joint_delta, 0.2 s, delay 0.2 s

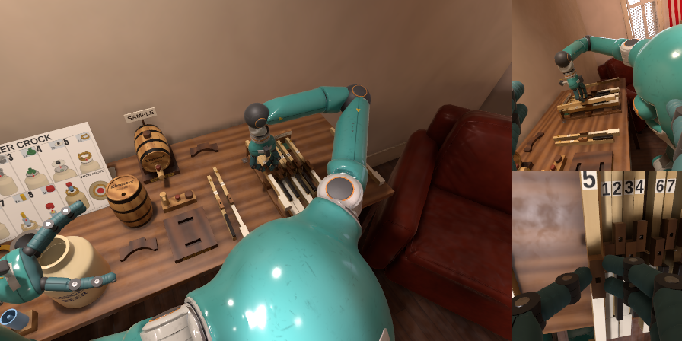R joints 112 86 -71 129 -75 97 -5, 387 -255 132, -4 -14 -99, -27 -95 14, 8, tips 0 -12 145, 12 13 146, -12 13 146. L joints 53 53 52 118 -33 95 -119, 279 273 393, -8 -99 -7, -93 10 -35, 126, tips 0 75 145, 12 -74 147, -12 -74 147. Torso joints 386. Base. Camera -116 203 893, 51 -42 -75, -64 -77 0

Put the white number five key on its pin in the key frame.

R451657508534493466372492t500512495i500490496m500491497 L501501499499500501500500 B500500500
